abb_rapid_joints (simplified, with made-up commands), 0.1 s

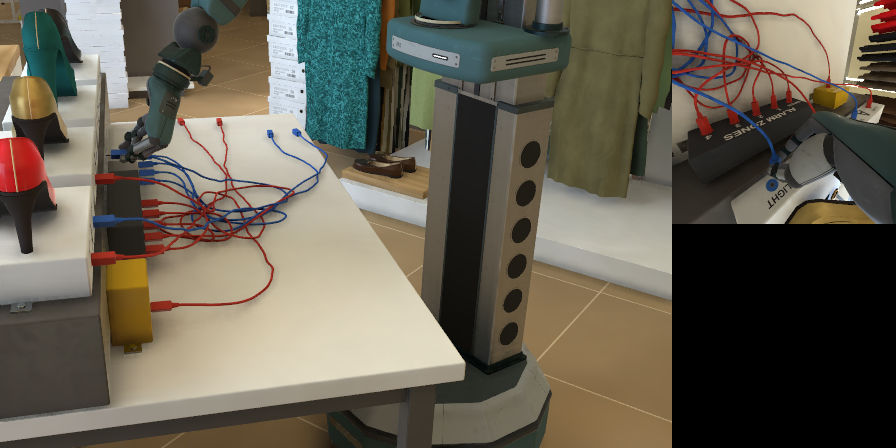R joints -3 55 82 8 -95, 758 0 160, 54 -57 -62, 25 81 -53, 2, tips 17 35 124, 16 58 126, 7 45 63. Torso joints 699. Base. Camera 1215 1303 628, -52 -75 -41, -83 56 2
MoveAbsJ [-2.9,54.6,81.8,7.8,-95.2], v10, fine, tool0;
g_MoveTo 1.6;
Set_thumb [17.4,34.8,124.3];
Set_index [15.9,58.2,126.1];
Set_middle [6.6,44.7,62.5];
Set_torso [699.0];
Set_base [0.0,0.0,0.0];

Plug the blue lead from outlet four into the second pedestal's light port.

MoveAbsJ [-2.2,54.8,81.4,8.7,-96.1], v60, fine, tool0;
g_MoveTo 0.0;
Set_thumb [17.4,42.8,121.3];
Set_index [17.1,50.2,123.7];
Set_middle [6.6,44.7,62.4];
